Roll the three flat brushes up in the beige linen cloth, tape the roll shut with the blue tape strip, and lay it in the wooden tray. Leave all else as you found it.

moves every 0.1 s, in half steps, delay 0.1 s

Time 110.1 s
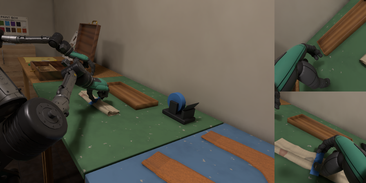C518 R462575456495591541573476564025t515528624i524568625m506568625r490540566l479539560e453549336 L434564509516598508411518459064t515493625i523414625m506414625r490460566l479461560e320524504

R505504503t499482500i500509500m500510500
R505504503t499482500i500506500
R505506504t499485500
R505506504t498488500m499500500
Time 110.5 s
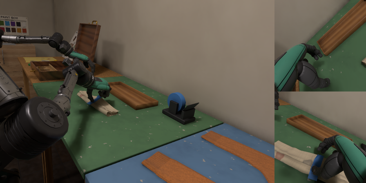C518 R463575457495591541573476563047t516516624i524577625m507578625r490540566l479539560e454548337 L434564509516598508411518459064t515493625i523414625m506414625r490460566l479461560e320524504

R505506504m500499500
hold
R504506502t497493500
Rt497495500
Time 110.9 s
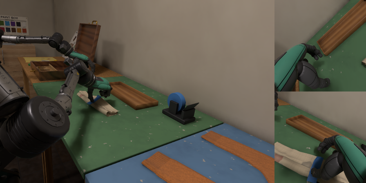C518 R464574458495591541573476564051t516512624i524577625m506578625r490540566l479539560e454548337 L434564509516598508411518459064t515493625i523414625m506414625r490460566l479461560e320524504

Rt497496500
Rt497498500
hold
R502502501497500501500t498502500i500497500m500497500
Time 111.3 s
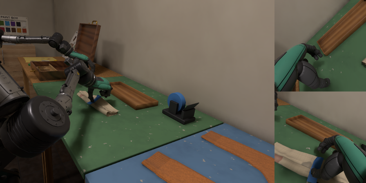C518 R464574458495591541574476563051t516511624i524577625m506577625r490540566l479539560e454548338 L434564509516598508411518459064t515493625i523414625m506414625r490460566l479461560e320524504

R501484507487504499500t499509500i500491500m500491500
R501462512478506496500t500513500i500488500m500488500
R498450508473506496500t500512500i500488500m500488500e527480561
R491454500470504497500t500510500i500495500m500495500e526478558
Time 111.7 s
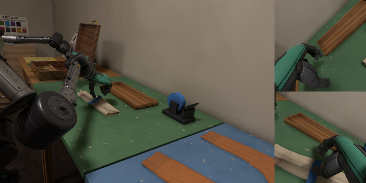C518 R465569459497595530575483564031t515521624i524567625m506567625r490540566l479539560e456548344 L434564509516598508411518459064t515493625i523414625m506414625r490460566l479461560e320524504

R475466484470502497500t500504500i500499500m500499500e516484545
R462482473472502498500t501507499i499495499m500495499r500500499l500500499e508490535
R464498474473502496500t500501500i500498500m500498500r500501500l499500500
R472512480475502497500t500503500l500500501
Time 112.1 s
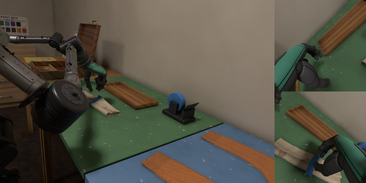C518 R459564455499600510576495564017t515530624i523561625m506561625r490540566l479539559e460544354 L434564509516598508411518459064t515493625i523414625m506414625r490460566l479461560e320524504

R486528491483500499500t500506499i500497499m500497499l501500500
R498536499t501516495i499492497m499492497r500500497l501500497
R505536504500500500500t500501500i500499500m499500500r500499500l500500499
R510532507t500495502i500504502m500504502l500500501
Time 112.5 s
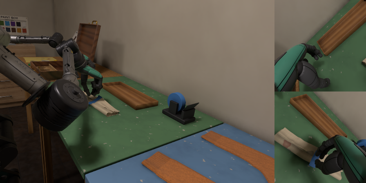C518 R456570453500600499576500565002t516540621i523556623m506556623r490541564l479539558e459545357 L434564509516598508411518459064t515493625i523414625m506414625r490460566l479461560e320524504

R511528510
R511524510
R508518506m500501500
R503512504
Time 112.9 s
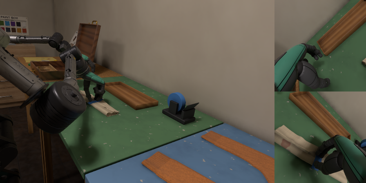C518 R459576455500600500576500564014t515532624i523561626m506561626r490540566l479539560e458546357 L434564509516598508411518459064t515493625i523414625m506414625r490460566l479461560e320524504

R500508500i501501500
hold
Ri501502500
hold
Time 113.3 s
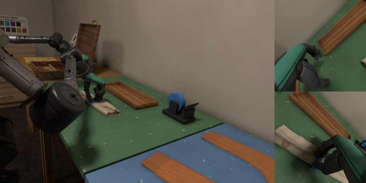C518 R459576455500600500576500565014t515532624i524560625m506562625r490540566l479539560e458546357 L434564509516598508411518459064t515493625i523414625m506414625r490460566l479461560e320524504

hold
Ri500503500
hold
hold
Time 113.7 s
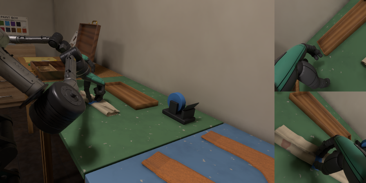C518 R459576455500600500576500565015t515532624i524561625m506562625r490540566l479539560e458546357 L434564509516598508411518459064t515493625i523414625m506414625r490460566l479461560e320524504

hold
R503494499t500495501i501506501m501504500
R503484499t500490501i501511501m501510500
R505480503t500491500m500508500
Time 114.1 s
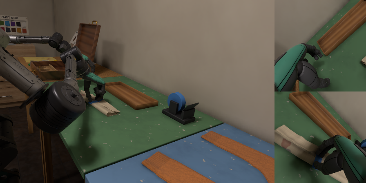C518 R459576455500600500576500564020t515530625i524565625m507564625r490540566l479539560e458546357 L434564509516598508411518459064t515493625i523414625m506414625r490460566l479461560e320524504

R506486505t500496499i500503500m500504500
R505500504i499498500
R502512501t500501500m500499500
R500516500
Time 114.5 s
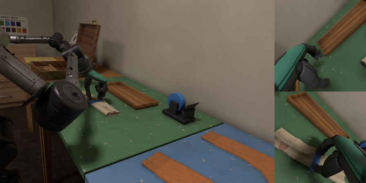C518 R460574456500600500576500564032t515524624i524570626m507570625r490540566l479539560e458545358 L434564509516598508411518459064t515493625i523414625m506414625r490460566l479461560e320524504

R500516500
hold
hold
hold
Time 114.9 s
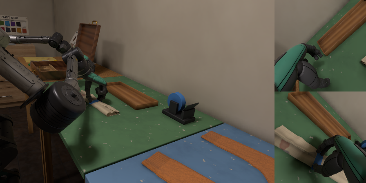C518 R460576456500600500577500564030t515524624i523569626m507569625r490540566l479539560e458546357 L434564509516598508411518459064t515493625i523414625m506414625r490460566l479461560e320524504

hold
R500484500t500495500i500505500m499505500e508490502
R502468496t500488500i500512500m499512500 L503500495
R515460483502500501500t500484500i500516500m500516500 L510504469496494503500
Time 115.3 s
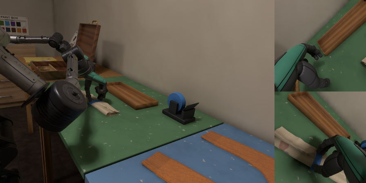C518 R460574456500600500576500565036t515522625i523572626m506572625r490540566l479539560e458545357 L434564509516598508411518459064t515493625i523414625m506414625r490460566l479461560e320524504

R530464465 L518510442493486506500
R545478451505502503500 L524510430490484507500
R554494441507504503500 L527512429490484507500
R557502436505504504500 L525512428490486507500
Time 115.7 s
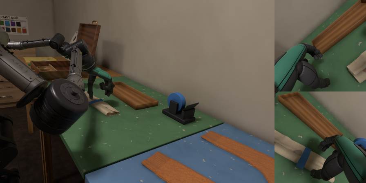C518 R467568447499600503577499564063t515508624i523586626m506586625r490540566l479539560e461543350 L438566497512599503414512450064t515493625i523414625m506414625r490460566l479461560e327532502

R553506439505502504500 L525512428490486507500
R538522456 L523516431490484507500
R521538474502500501500 L522522440490484507500
R510548489e494502480 L513532462
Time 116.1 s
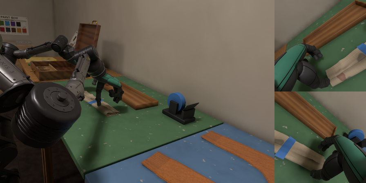C518 R477572436497600506578499563064t515507624i523586626m506586625r490540566l479539560e461540334 L444569481507600497420504440064t515493625i523414625m506414625r490460566l479461560e340543496

R502546496 L506540483
R499528502 L501546494e492506494
R499508502 L498542499
R498502499 L497526501
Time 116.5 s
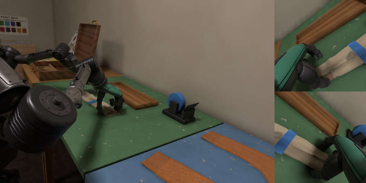C518 R478579436497600506578498563064t515507624i523586626m506586625r490540566l479539560e460541332 L445578477506600496422502438064t515493625i523414625m506414625r490460566l479461560e344547493

hold
L500504500
hold
Rt500503500i500498500m500497500 Lt500497500i500503500m500503500
Rt500506500i500496500m500495500 Lt500495500i500505500m500505500
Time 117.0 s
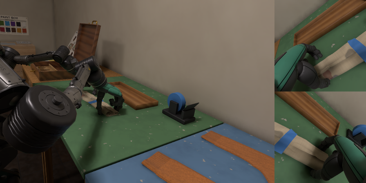C518 R478579436497600506578498563064t515508624i523586626m506587625r490540566l479539560e460541332 L445580477506600495422502438064t515493624i523414625m506414625r490460566l479461560e343547493

Ri500496500
Ri500496500m500495500 Li500505500m500505500
Rt500504500i500495500m500495500 Lt500495500i500505500m500505500
Rt500504500i500495500m500495500 Li500505500m500505500
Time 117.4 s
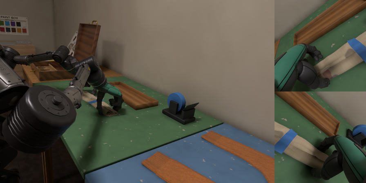C518 R478579436497600506578498563055t515511624i523581626m506582625r490540566l479539560e460541332 L445580477506600495422502438057t515492624i523420625m506420625r490460566l479461560e343547492

Rt500504500i500495500m500495500 Lt500495500i501505500m500505500
Rt500504500i500495500m500495500 Lt500495500i501505500m500505500
Rt500505500i500495500m500495500 Lt500494500i500505500m500505500
Ri500494500m500495500 Li500505500m500504500
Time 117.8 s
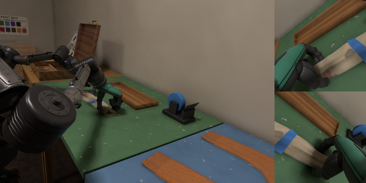C518 R478579436497600506578499563047t515513625i523574626m506576625r490540566l479539560e460541332 L445580477506600495422502438050t515491624i524427625m506426625r490460566l479461560e343547492

Rt500505500i500494500m500495500 Lt500494500i500505500m500504500
Rt500505500i500494500m500495500 Lt500494500i500505500m500504500
Rt500506500i500494500m500495500 Lt500493500i500505500m500504500
Ri500493499m500495500 Li500505500m500504500
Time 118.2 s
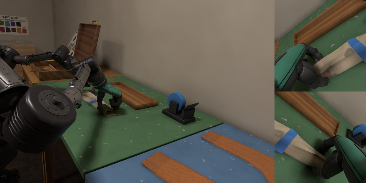C518 R478579436497600506578499563039t515515625i524568626m506569625r490540566l479539560e460541332 L445580477506600495422502438042t514489624i524433626m506431625r490460566l479461560e343547492

Rt500507499i500493499m500495500 Lt501493500i500506500m500504500
Rt500507499i500494499m500495500 Lt501493500i500506500m500504500
Rt500507500i500496500m500495500 Lt501493500i500506500m500504500
Rt500505500i500496500m500495500 Lt500492500i500506500m500504500
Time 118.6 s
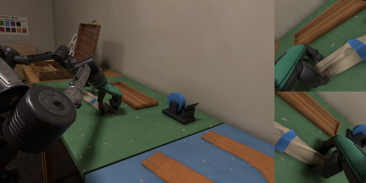C518 R478579436497600506578499563025t515522624i524560625m506563625r490540566l479539560e460541332 L445580477506600495422501438033t515486625i524440626m506436625r490460566l479461560e343547493

Rt500505500i500496500m500496500 Lt500492500i500507500m500504501
Rt500506500i500495500m500495500 Lt500492499i500507499m500505500
Rt500506500i500495500m500495500 Lt500491500i499507499m500505500
Rt500507500i500494500m500495500 Lt500492500i499507499m500505500
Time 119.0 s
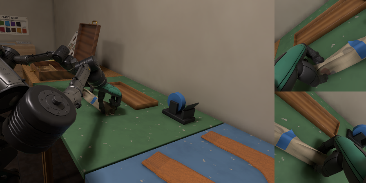C518 R478579436497600506578499563017t515525625i524557626m506557625r490540566l479539560e460541332 L445580477506600496422502438021t515480625i525447626m506442625r490460566l479461560e343547493

Rt500509499i500494499m500495500 Lt500492500i499506499m500505500
Rt500509499i499492499m500495500 Lt500495499i499506498m500505500
Rt500505499i499496499m500495500 Li499503499m500506500
Rm500495500 Lm500505500
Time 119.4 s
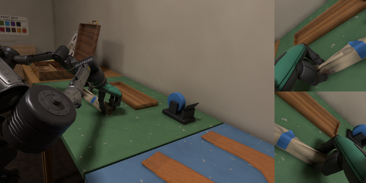C518 R477579436497600506578499563012t515526625i525555627m506551625r490540566l479539560e460541332 L445580477506600495422502438016t515479625i525450626m506448626r490460566l479461560e343547493

Rt500510498i498494498m500499499 Lt500492499i499503499m500500499
Rt501515497i498492498m499498498r500501498l500500498 Lt501487498i498506498m500501498r500500499l500500499
Rt502520495i497489496m499496497r500500497 Lt501481497i497508497m499503498r500500497l500500497
Rt502519495l501500497 Lt502480496i497509497m499505498
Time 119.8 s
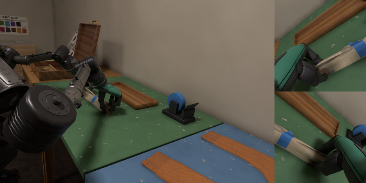C518 R478579436497600506578499563008t515529625i525555627m506548624r490540565l479539559e460541332 L445580477506600495422502438013t515479625i524450626m506451624r490460565l479461559e343547492

Ri496488496r500500497 Lt501482497m500503499r500500497l501500497
R500502500500500500500t501516495m500498499r500500497l501501497 Lt501482496m500502499r500500497l501499497
Rr500500497 Lt501482496i498508497m500502499
R502502501r500500497l500500498 Lt502481495m500503499r500500497l500500498
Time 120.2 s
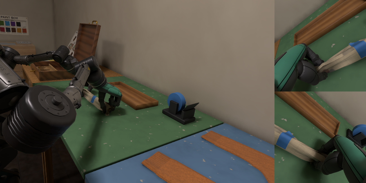C518 R478579436497600507578498562003t515532624i525554627m506545623r491540561l479540555e460541331 L445580477506600495422502438007t515475625i523452625m506455623r490460561l479460555e343547493

Rr500500497l500500498 Lr500499497l500500498
Rl500500498 Lt501480495l500500498
R500498500r499501498l500501498 L500500500r500499498l500499498
R502484501 L502486501m500501500r500499498
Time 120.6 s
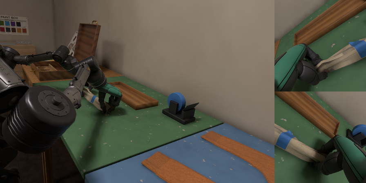C518 R478579436497600507578498562004t515531624i524554627m506545623r491540558l479540553e460541331 L445580477506600495422502438005t515474625i525452625m506457622r490459558l479460553e343547493

R505464504 L505466504
R512444512r500501499l500501499 L510446511m499502500r500499499l500499499
R522434524500500500500i498490496 L520436523t501486496m499503499r499498499
R533444538501502498500r500502499 L535444538501502498500
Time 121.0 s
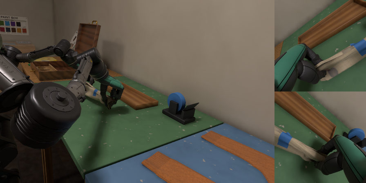C518 R480570437497600507578498562001t515533624i524552626m506546623r490541557l478541551e461539333 L446571479506600496422502438000t515468624i524453625m506456623r490458556l478459551e345546494

R543462549 L547460551
R551482557502502496500 L556480559504502497500
R553496560503504495500 L561496564504504495500e533484509
R555502561504504495500e508492559 L560502566503504495500
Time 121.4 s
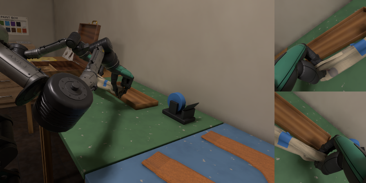C518 R489563448499600508580496561000t516534624i525551626m506546623r490542556l478541551e465538345 L457565491507600497421504439000t515468624i524453625m505457623r490457556l478459551e353543496

R554502563504504495500e506488558 L560502566503504495500
R555502561504504495500e502486561 L562502566505504494500
R555504561503504493500e500486562 L562504566505504494500
R555504561503504493500 L560502566503504495500
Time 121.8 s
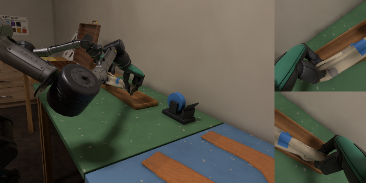C518 R502564462501600510581493558000t516534624i525551626m506546623r490542556l478541551e466535358 L471565505510599499419508442000t515468624i524453625m505456623r490457556l478459551e361539496

R548502553504504495500 L552502558503502495500
R528500531 L530500534
hold
hold
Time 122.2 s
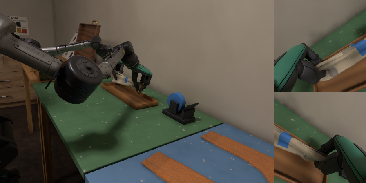C518 R510565471503599511582491556000t516534624i525551626m506546623r490542556l478541551e465532370 L480566515512599500419510443000t515468624i524453625m505456623r490457556l478459551e370536496

R499500497501500498500
hold
hold
L500502500
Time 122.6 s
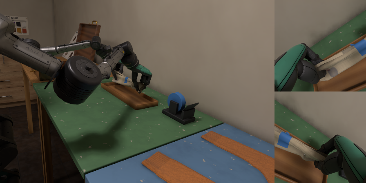C518 R510565471504599512582490556000t516534624i525551626m506546623r490542556l478541551e465532370 L480566515513599500419511443000t515468624i524453625m505456623r490457556l478459551e370536496

R501500498
hold
hold
R500500500 L499500502
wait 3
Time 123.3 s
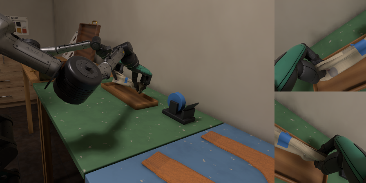C518 R510565471504599512582490556000t516534624i525551626m506546623r490542556l478541551e465532370 L480566515513599500419511443000t515468624i524453625m505456623r490457556l478459551e370536495

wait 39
R499524497 L498524499
R497548496 L496548498
R497556496 L496554498
R498544499 L498542499
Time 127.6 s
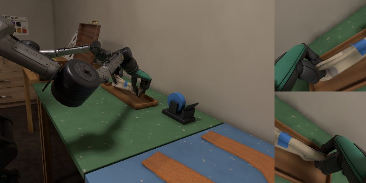C518 R510572471504599512582490556000t516534624i525551626m506546623r490543556l478541551e464534369 L480573515513599500419511443000t515468624i524453625m505456623r490457556l478459551e369538494

R500526500 L498526499
hold
hold
hold
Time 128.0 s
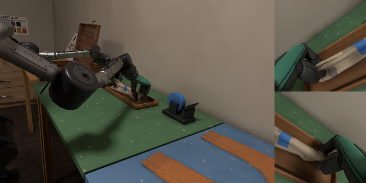C518 R510576471504599512583490556000t516534624i525551626m506546623r490543556l478541551e463536369 L479577515513599500419511443000t515468624i524453625m505456623r490457556l478458551e368540493

L502500501
R502498501t500510497i498495498m500501500r500500501l500500501 Lt501490498i498503499m500499500r500500501l500500501
R504496502t500500499i500507501m501512502r500499502 L503496504t500499500i500491502m501486502r500501502l501502503
R505494503t499491500i500516500m501519501r500498505l501498504 L505494504t500508501i501481502m501475503r501504506l501503505
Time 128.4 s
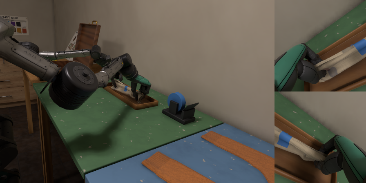C518 R510576471504599512583490556000t516534624i525551626m506548624r490542557l478541552e463536370 L480577515513599500419511443000t515467624i524452625m505455624r490457556l478459552e369540493

R505492503t499487501i500517500m500521501r500498508l501498507 L505492503t500511501i500482500m501481501r500502505l501501504
R503488504i499515499r500499507 L504486502i500483498m500486500r500501504l500500503
R501480503i499507500 L502480501i499490499r500500502l500500502
R500472500r500500502l500500502 L500472500m500496500r500500502
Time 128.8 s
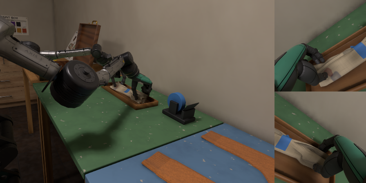C518 R511574472504599512582490556032t515523624i524570625m506570625r490540565l479539558e463535370 L481575516513599500419511443031t515477625i524432625m506431625r490460562l478461557e370539493

R501458494 L495458502r500500502l501500502
R497442488e517480488 L488442503r500500502
R487436481501500498500 L476436495503500499500r500500502l501500502
R474440470500500496500 L464438487l500500501
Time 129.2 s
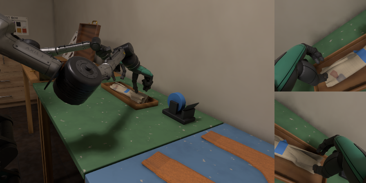C518 R510564470505599512582489556035t515522624i524571626m506571625r490540566l479539560e465533369 L479565516513599501419511443034t515478625i523429626m506429625r490460565l479461559e369537495

R457448460501500494500 L447448475505500498500r500500501e454496523
R443456451502500490500 L435456465509500495500e437500521
R436462448501500489500 L429464458511500494500e432502517
R434462447501500489500 L427462457511500494500
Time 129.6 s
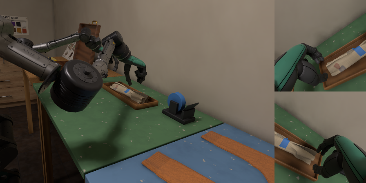C518 R501553461512598513581483555035t515522624i524571626m506571625r490540566l479539560e467533360 L467554510516598506419517443034t515478625i523429626m506429625r490460566l479461560e359536500

R434466447501500489500 L427464459511500496500
R439468451501500489500 L432468461508500497500
R462480469 L458482476505500498500
R487494490 L486494491
